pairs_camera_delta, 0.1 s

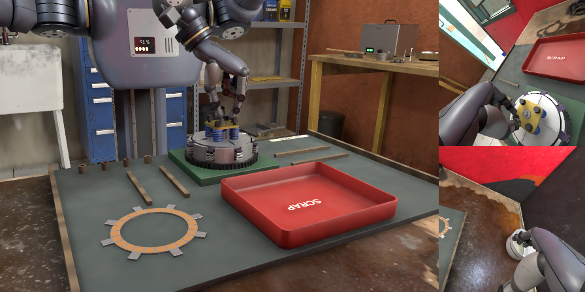R -341 -190 470, -1 95 31, 1 31 -95, 96, tips 15 -12 123, 21 106 124, 4 106 125, -13 107 122, -28 104 102. L 14 -64 709, -2 95 30, -99 -5 11, 2, tips 15 -34 124, 16 -57 126, 6 -45 63, -10 -43 56, -22 -41 51. Camera 268, 2 -95 -31

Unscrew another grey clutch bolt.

R: position x=+0 y=+0 z=+0 | L: position x=+0 y=-2 z=+0 rotation rx=+0.0 ry=+26.2 rz=+8.4 grip=+4 thumb thumb_x=+0 thumb_y=+3 thumb_z=+0 index index_x=+0 index_y=-2 index_z=+0 middle middle_x=+0 middle_y=+0 middle_z=+0 ring ring_x=+0 ring_y=+1 ring_z=+0 little little_x=+1 little_y=+0 little_z=+1
